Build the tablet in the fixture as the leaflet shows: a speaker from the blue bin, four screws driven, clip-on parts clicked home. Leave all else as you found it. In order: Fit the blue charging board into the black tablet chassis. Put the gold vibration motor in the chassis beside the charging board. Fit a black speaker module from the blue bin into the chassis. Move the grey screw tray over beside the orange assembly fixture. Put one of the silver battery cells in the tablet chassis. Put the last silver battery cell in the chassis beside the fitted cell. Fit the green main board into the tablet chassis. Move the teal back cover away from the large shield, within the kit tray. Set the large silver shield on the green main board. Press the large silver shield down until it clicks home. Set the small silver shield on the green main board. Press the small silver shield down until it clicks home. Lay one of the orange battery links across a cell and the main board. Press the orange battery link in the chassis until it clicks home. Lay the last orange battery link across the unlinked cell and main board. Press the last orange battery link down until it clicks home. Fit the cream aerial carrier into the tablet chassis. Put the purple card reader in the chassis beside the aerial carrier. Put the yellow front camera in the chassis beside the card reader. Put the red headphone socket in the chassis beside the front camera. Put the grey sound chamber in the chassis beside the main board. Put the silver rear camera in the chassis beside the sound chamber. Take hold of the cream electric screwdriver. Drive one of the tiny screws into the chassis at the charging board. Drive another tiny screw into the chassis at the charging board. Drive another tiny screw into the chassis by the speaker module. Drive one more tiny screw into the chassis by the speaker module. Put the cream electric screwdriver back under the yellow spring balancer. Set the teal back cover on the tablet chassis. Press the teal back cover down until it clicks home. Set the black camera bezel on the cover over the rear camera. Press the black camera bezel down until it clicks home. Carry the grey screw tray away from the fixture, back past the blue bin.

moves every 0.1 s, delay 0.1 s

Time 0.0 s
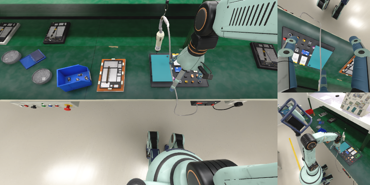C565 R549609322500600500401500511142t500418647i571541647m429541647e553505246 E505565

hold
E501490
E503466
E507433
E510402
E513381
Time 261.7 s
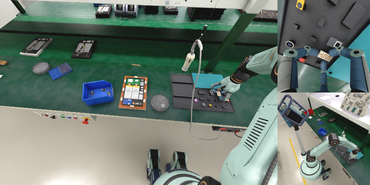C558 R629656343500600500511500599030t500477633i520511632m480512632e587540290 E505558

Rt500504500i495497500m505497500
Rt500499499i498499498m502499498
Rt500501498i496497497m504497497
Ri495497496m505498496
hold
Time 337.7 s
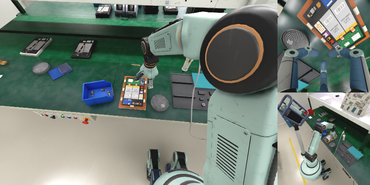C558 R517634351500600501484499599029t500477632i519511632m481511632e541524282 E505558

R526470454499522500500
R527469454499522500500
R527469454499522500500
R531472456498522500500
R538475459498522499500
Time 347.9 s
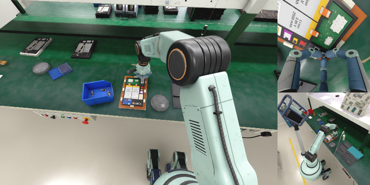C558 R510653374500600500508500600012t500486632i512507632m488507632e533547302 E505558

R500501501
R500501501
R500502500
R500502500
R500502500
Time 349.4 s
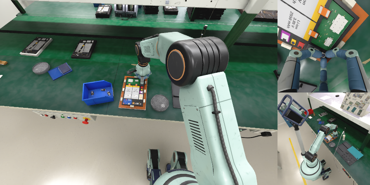C558 R509655374500600500509500600012t500486632i512507632m488506632e533548303 E505558

Rt500501499i499500499m501499499
Rt500499500i501501500m499501500
Rt500496500i503502500m497502500
Ri504502500m496502500
Rt500497500
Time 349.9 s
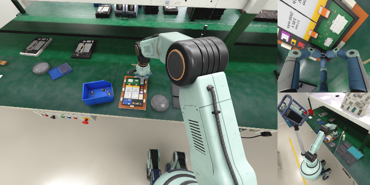C558 R509655374500600500509500600016t500484632i514508632m486508632e533548303 E505558

hold
Rt500499500m499501500
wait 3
R500499500
R500497500
R500494500
R500492500
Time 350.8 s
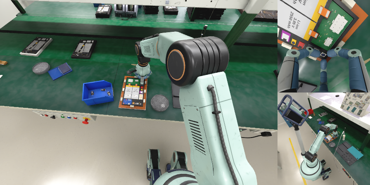C558 R509654374500600500509500600021t500481632i516509632m484509632e533548302 E505558

R500491499
R500491499
R500494500
R500497501
hold
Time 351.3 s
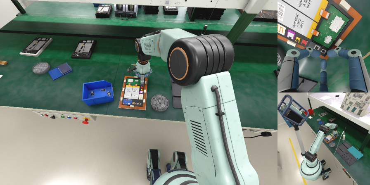C558 R509650374500600500509500600021t500481632i516509632m484509632e533546301 E505558

hold
hold
R501502499499488498500t500495500i504503500m496503500
R503503499498475496500
R503504500498470495500
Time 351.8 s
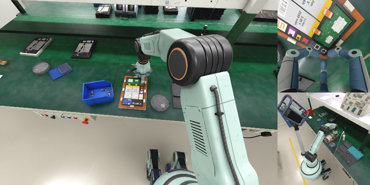C558 R510650374502600499497501600026t500479632i518510632m482510632e533546301 E505558

R502505500499471495500
R502506499499480497500
R501506499500489498500
R501505500
R500504500
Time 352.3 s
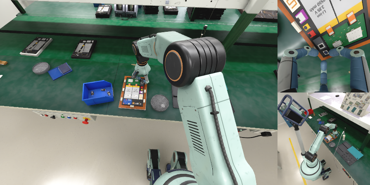C558 R511653373508600499460504591031t500476632i520512632m480512632e531548302 E505558

hold
hold
R501500500
R502500500
hold
R501500500
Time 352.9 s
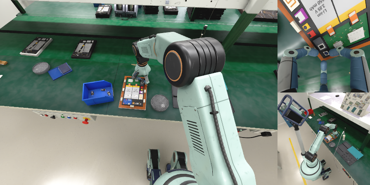C558 R512654374508600500460504592031t500476632i520512632m480512632e531549302 E505558

R501500500
R502500500
hold
R501500500
hold
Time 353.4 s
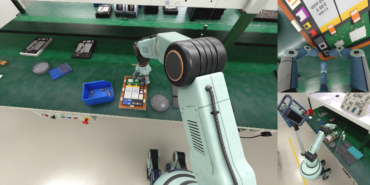C558 R512654374508600500460504592031t500476632i520512632m480512632e531548302 E505558

hold
R500498500
R499496500
R496493500500500504500
R494490500500500507500
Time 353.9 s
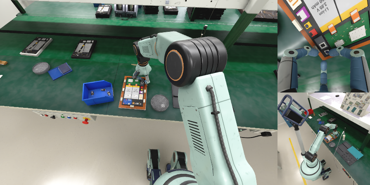C558 R512653374508600500460504592031t500476632i520512632m480512632e532548302 E505558

R495490500500500506500
R495493500500500504500
hold
hold
hold
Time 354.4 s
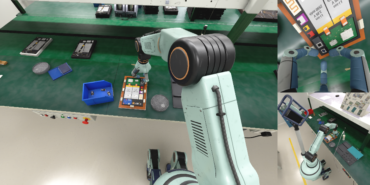C558 R509649374500600500460500592031t500476632i520512632m480512632e533545301 E505558

hold
hold
R503505500500500495500
R505510500500499492500
R504511499500499494500
R502509499500500497500
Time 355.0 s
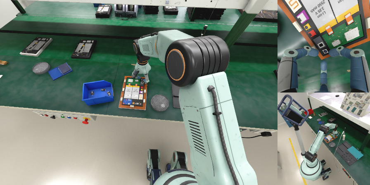C558 R511652374507600500459503591031t500476632i520512632m480512632e532547302 E505558

R501506500
R500504500
R500502500
hold
R501500500
R502500500
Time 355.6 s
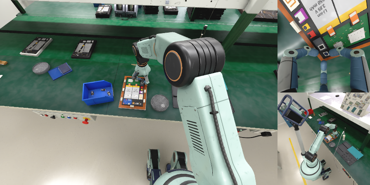C558 R511654373508600500460504591031t500476632i520512632m480512632e531549303 E505558

hold
R501500500
R501500500
R502500500
hold
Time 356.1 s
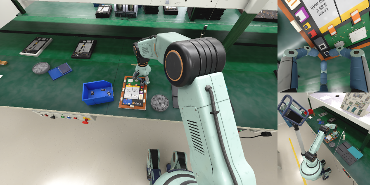C558 R512654373508600500460504591031t500476632i520512632m480512632e531548303 E505558

R501500499
hold
hold
R499498501
R498495501
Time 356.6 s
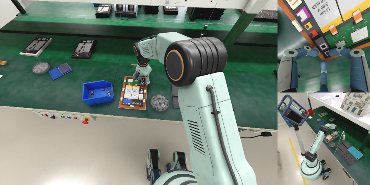C558 R513654373508600500460504591031t500476632i520512632m480512632e532548302 E505558

R496492500500500504500
R495490500500500507500
R495491500500500506500
R495494500500500504500
hold
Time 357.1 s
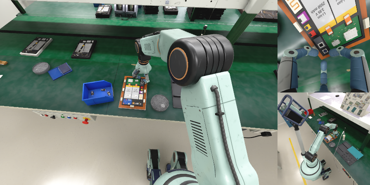C558 R510650373501600500460501591031t500476632i520512632m480512632e533546301 E505558

hold
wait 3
Rt500497503i502501503m498501503
Rt500485511i513507511m487507511
Rt500468516i531518516m469518516
Rt500457512i541524512m459523512
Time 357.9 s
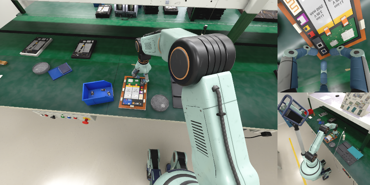C558 R510650373500600500460500591040t500471637i524514637m476514637e533545301 E505558

R500499500t500461503i536521503m464521503
Rt500473498i522513498m478513498
hold
hold
hold
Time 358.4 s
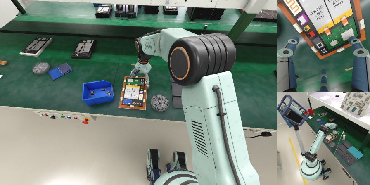C558 R510649373500600500460500591142t500419647i570541647m430541647e533545301 E505558

R500487497501502500500t500513500i490494500m510494500
R501473490503506500500t500513500
R502466473506513500500t500510499i492495499m508495499
R502464458509520500500t500506499i492495499m508495499
R503464449510524499500t500506499i491495499m509495499
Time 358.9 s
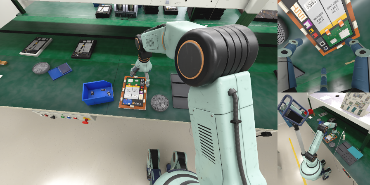C558 R510640368500600505469495595124t500430647i561535647m439535647e535535293 E505558

R504466447510524498500t500505500i491495500m509495500
R509466451509524497500t500506500i490494500m510494500
R517464457509524496500t500507500i496497500m504497500
R531463474509525495500t500508500i496498500m504498500
R542466494508524495500t500508500i496498500m504498500
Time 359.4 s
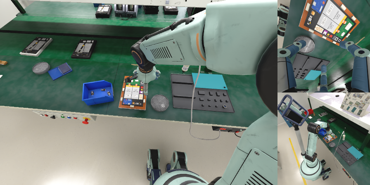C558 R514620342511597523513475596098t500440646i548527647m452528647e543513263 E505558

R548470510507525493500t500499501i494497500m506497500
R549473517507524492500t500510500i480489497m520489497
R542478518506520493500t500502500i499500500m501500500
R533483515504516494500t500502499
R522489510502511495500t500499500i509505501m491505501
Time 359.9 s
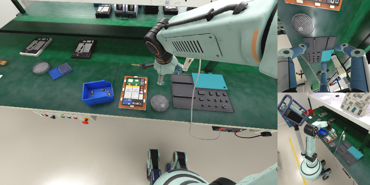C558 R539604344532591528547459578072t500450647i535521646m465521646e549509255 E505558

R513494506501506497500
R506497503
R502499502
hold
R500500500
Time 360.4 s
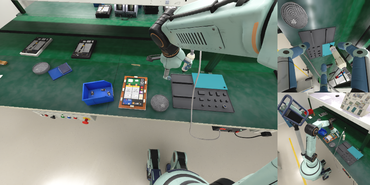C558 R545601347539589526554456572085t500449647i544526647m456526647e549510257 E505558

hold
hold
hold
R509502508
R519503516500501500500
R525503521
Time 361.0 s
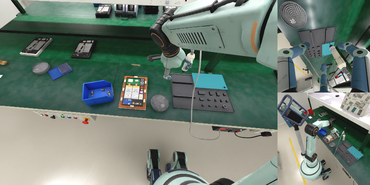C558 R547601349539588526553456572086t500449647i544526647m456526647e549510258 E505558

R526502522501501499500
R526502521
R524501519
R518500515
R512500510500500500500
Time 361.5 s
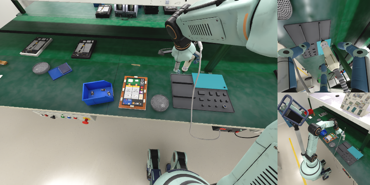C558 R561602359540588525555455571086t500449647i544526647m456526647e550513265 E505558

R509500507
R507500505
R504500503
hold
R500500500
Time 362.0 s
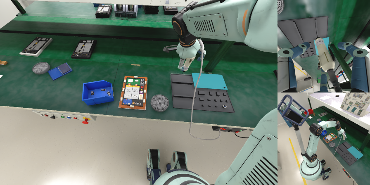C558 R566602363540588525555455571086t500449647i544526647m456526647e550514267 E505558

Rt500505500i496497500m504497500
hold
Rt500505500i496497500m504497500
Rt500505500i496498500m504498500
Rt500505500i496498500m504498500
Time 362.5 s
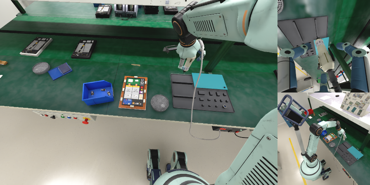C558 R566602363540588525555455571077t500454647i540523647m460523647e550514267 E505558

Rt500505500i496498500m504498500
Rt500505500i496498500m504498500
Rt500505500i496498500m504498500
Rt500505500i495497500m504497500
Rt500506500i495497500m504497500
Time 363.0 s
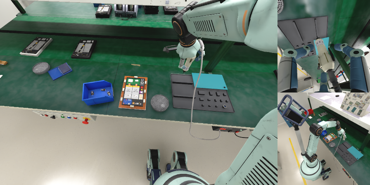C558 R566602363540588525555455571063t500462647i535520647m465520647e550514267 E505558

Rt500506500i495497500m505497500
Rt500506500i495497500m505498500
Rt500506500i495497500m505498500
Rt500506500i495497500m505497500
Rt500506500i495497500m505497500
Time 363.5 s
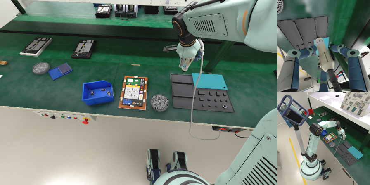C558 R566602363540588525555455571046t500471647i528516647m472517647e550514267 E505558

Rt500506500i498499500m501500500
Rt500505500i500501500
Rt500505500
Rt500506499
Rt500507497i490494496m510494496
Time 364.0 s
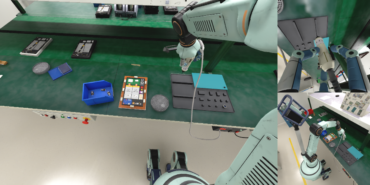C558 R566602363540588525555455571039t500479647i526515647m473516647e550514267 E505558

Rt500519490i472483485m528483486
Rt500529480i459476470m540476471
Rt500532477i458477466m542476466
Rt500530478i459478467m541477467
Rt500527482i461480471m539478471
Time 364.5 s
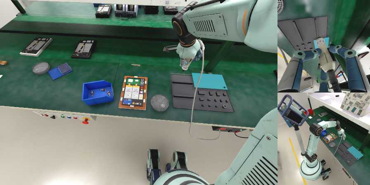C558 R566602363540588525555455571029t500485644i522512645m477514646e550514267 E505558

Rt500522487i466483478m533480478
Rt500519489i468485481m531482481
hold
hold
R492505490
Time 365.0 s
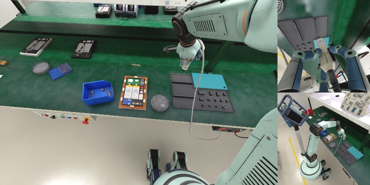C558 R566602363540588525555455571029t500485644i522512645m477514646e550514267 E505558

R484510480
R477513472499500500500
R474515468
R474516467498500501500
R473517465i468486480m531482480
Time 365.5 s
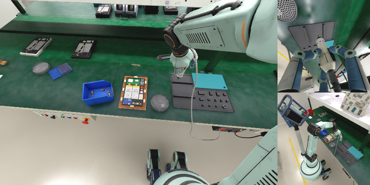C558 R557608352540588525554456571029t500485644i522512646m477514646e549512262 E505558

R473516466t500521487i466485478m533481478
R472516466498500501500t500520489i467486480m531482480
R473517467
R474518468m532482480
R480520474498500501500
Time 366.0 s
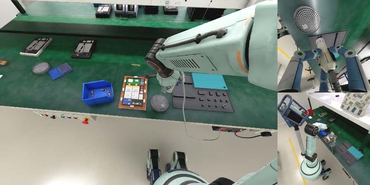C558 R541617334539589522555458572029t500485644i522513646m476514646e548510257 E505558

R487521483t500519489
R493519492
R497513498
R500506499
hold
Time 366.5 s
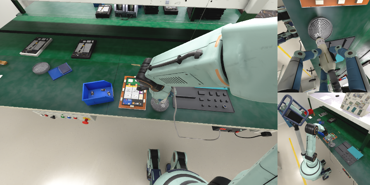C558 R535627326538590521555460573029t500485644i522513646m476514646e545511259 E505558

R500500500
hold
hold
hold
hold
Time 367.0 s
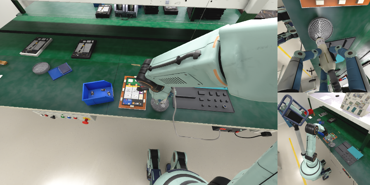C558 R535627326538590521555460573029t500485644i522513646m476514646e545511259 E505558

hold
hold
hold
hold
Rt500519490i467486480m533483480
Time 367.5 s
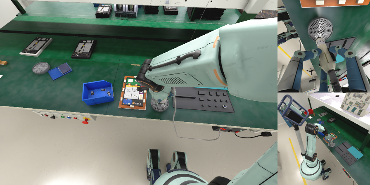C558 R535627326538590521555460573029t500485644i522513646m476514646e545511259 E505558

hold
hold
hold
R500503500502500498500
R501505499
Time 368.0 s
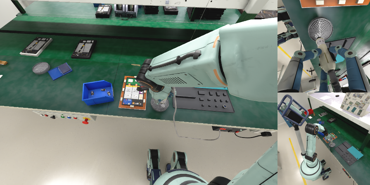C558 R535627326538590521555460573030t500485644i522513646m476514646e545511259 E505558

R500505499502500498500t500520489i464486478m535482477
R500504500t500519489i465486478m534482477
R500504500t500520489i464485477m535482477
R500503500t500518490i466486479m533483479
R500503500
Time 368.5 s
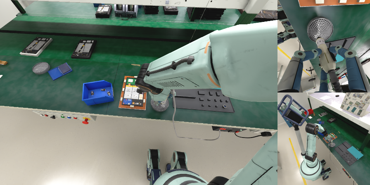C558 R535629326540589523554457572029t500485644i522513646m476514646e544512261 E505558

hold
R500502499t500521488i463484475m537480474
Rt500524485i460482470m540478469
R500502500t500526483i457480466m543477465
Ri457479465
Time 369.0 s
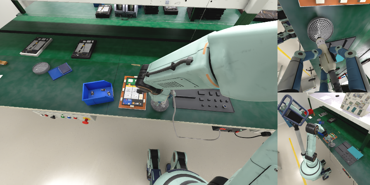C558 R535630326540589523554457572029t500486644i522514646m476515646e543512261 E505558

hold
Rt500525484
R499499500
R494490501
R486480502
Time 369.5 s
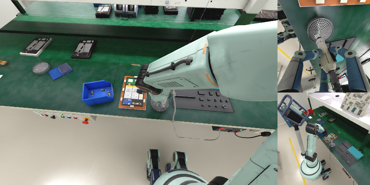C558 R535630326540589523554457572029t500486644i522513645m477515646e543512261 E505558

R471481504t500520488i461483472m539479471
R458490505t500515493i466486479m534482478
R452497507t500518490i462484474m538480473
R451499508t500522487i459482469m541479468
R452499507t500526484i457480465m544477464
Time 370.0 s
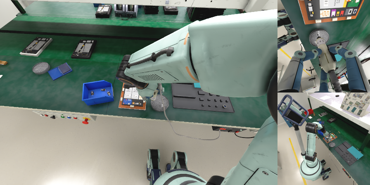C558 R518623328540589523554457572029t500486644i522514646m476514646e538513263 E505558

R451499507
R451499507500500500500t500525484m544477463
R452500507
R458502506
R467505505
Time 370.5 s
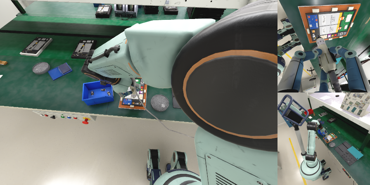C558 R492622333540589522554457572029t500486644i521514645m476514646e523521271 E505558

R480508503
R492510501
R498506500t500524485i457479464
hold
hold
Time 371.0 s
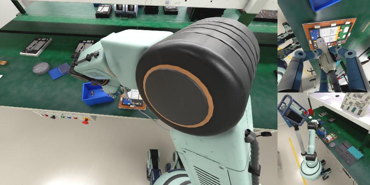C558 R482626335540589522554457572029t500486644i521514645m476514646e516526274 E505558

Rm545478462
hold
hold
R500502500
R501504500t500523486m544478463
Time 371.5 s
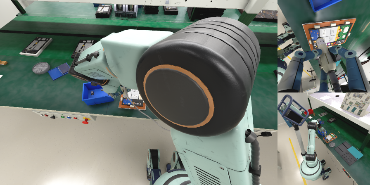C558 R482626335540589523554457572029t500486644i522514645m476514646e516526274 E505558

hold
R500502499
hold
hold
R500500500
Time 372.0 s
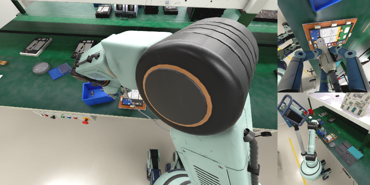C558 R482627335540589523554457572029t500486644i522514645m476514646e516526274 E505558

hold
Ri457478464m545479463
hold
hold
hold
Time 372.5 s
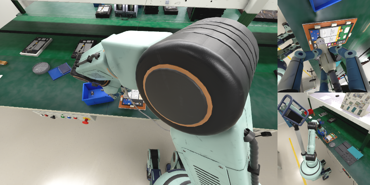C558 R483627335540589523554457572029t500486644i522513645m477515646e516526274 E505558

Rt500517492i460483472m540481470
R500501500t500512495i464487478m536483476
R500502501i464487477m536482475
hold
R499502500t500517491i461485473m539480470
